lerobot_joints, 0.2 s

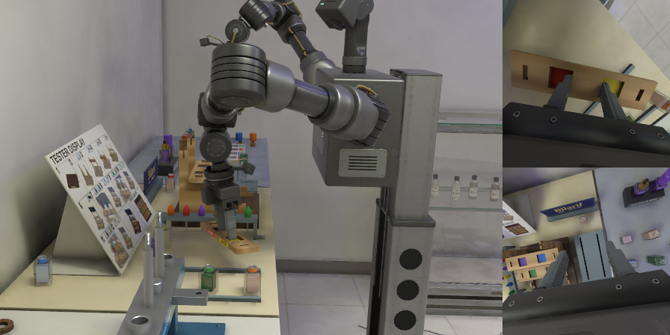R joints 150 44 -114 129 -75 20 -7, 458 -289 333, 42 0 -91, 0 -100 0, 62. L joints 115 43 -123 134 -66 10 -158, 372 287 71, -13 -1 -99, -44 90 5, 46. Torso joints 712. Base. Camera 317 1530 529, 0 -97 -24, -100 -1 2
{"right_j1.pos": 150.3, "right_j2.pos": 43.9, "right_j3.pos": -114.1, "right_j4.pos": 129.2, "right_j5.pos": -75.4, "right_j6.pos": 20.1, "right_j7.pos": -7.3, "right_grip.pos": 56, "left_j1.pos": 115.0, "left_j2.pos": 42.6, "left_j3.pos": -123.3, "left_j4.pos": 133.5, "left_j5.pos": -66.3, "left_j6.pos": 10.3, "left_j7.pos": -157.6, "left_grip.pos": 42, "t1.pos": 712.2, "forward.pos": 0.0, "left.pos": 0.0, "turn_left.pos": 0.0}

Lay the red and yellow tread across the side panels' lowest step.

{"right_j1.pos": 150.2, "right_j2.pos": 43.8, "right_j3.pos": -114.2, "right_j4.pos": 129.1, "right_j5.pos": -75.4, "right_j6.pos": 20.0, "right_j7.pos": -7.4, "right_grip.pos": 56, "left_j1.pos": 120.4, "left_j2.pos": 40.1, "left_j3.pos": -118.6, "left_j4.pos": 136.3, "left_j5.pos": -64.8, "left_j6.pos": 17.1, "left_j7.pos": -134.6, "left_grip.pos": 33, "t1.pos": 712.6, "forward.pos": 0.0, "left.pos": 0.0, "turn_left.pos": 0.0}
